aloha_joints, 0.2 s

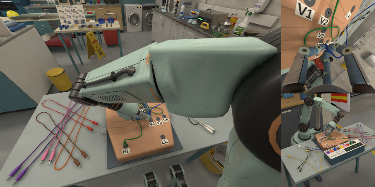R joints -45 5 107 -38 97 145, 310 107 108, -1 -71 -70, 2 -70 71, 10, tips 0 -18 147, 12 2 146, -10 0 145. Torso joints 86. Base. Head -13 46. Camera 80 192 484, 68 -16 -72, -22 -97 0
[-0.784, 0.087, 1.864, -0.658, 1.692, 2.528, 0.07, 0.000, -0.018, 0.147, 0.012, 0.002, 0.146, -0.010, 0.000, 0.145, 0.086, 0.000, 0.000, 0.000, -0.224, 0.799]

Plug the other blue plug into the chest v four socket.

[-0.778, 0.076, 1.877, -0.652, 1.671, 2.528, 0.00, 0.000, -0.018, 0.147, -0.006, -0.001, 0.137, 0.006, 0.000, 0.138, 0.086, 0.000, 0.000, 0.000, -0.223, 0.799]
